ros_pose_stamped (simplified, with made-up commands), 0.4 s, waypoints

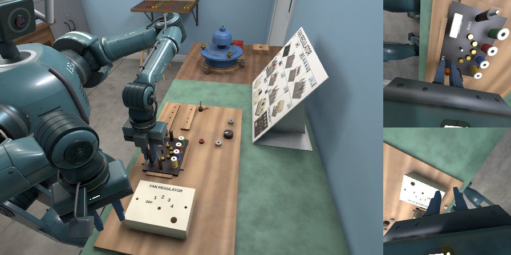R 353 -248 142, 0 0 -100, -77 -64 0, 30. L 335 -2 49, 0 -2 -100, 100 0 0, 12. Base. Camera 560 -424 548, -17 74 -65, 98 20 -3
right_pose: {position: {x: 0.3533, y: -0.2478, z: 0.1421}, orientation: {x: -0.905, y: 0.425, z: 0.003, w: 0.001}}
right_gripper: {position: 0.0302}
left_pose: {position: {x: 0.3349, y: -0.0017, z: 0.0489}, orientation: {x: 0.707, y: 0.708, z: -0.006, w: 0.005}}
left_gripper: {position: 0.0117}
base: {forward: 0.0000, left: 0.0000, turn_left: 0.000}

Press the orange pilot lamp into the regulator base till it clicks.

right_pose: {position: {x: 0.3536, y: -0.2475, z: 0.1422}, orientation: {x: -0.905, y: 0.425, z: 0.003, w: 0.001}}
left_pose: {position: {x: 0.3350, y: -0.0019, z: 0.0368}, orientation: {x: 0.707, y: 0.708, z: -0.008, w: 0.003}}
left_gripper: {position: 0.0000}
base: {forward: -0.0002, left: 0.0000, turn_left: 0.000}
